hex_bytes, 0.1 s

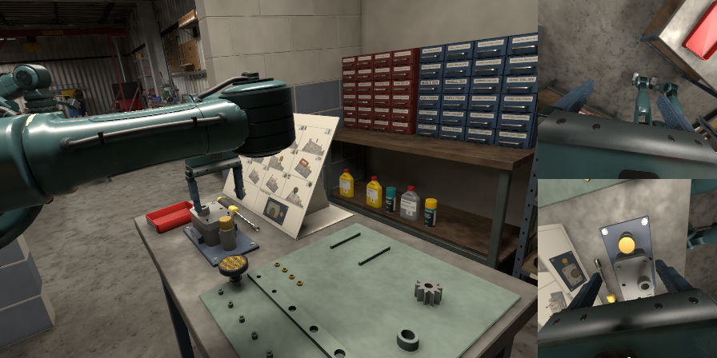R -142 266 659, 0 100 0, -84 0 -54, 94. L -586 163 815, 0 100 0, 82 0 -58, 110. Base. Camera 376, -3 33 94, 99 10 0

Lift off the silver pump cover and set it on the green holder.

73981F80E80080080025F800800800800800800000800800800
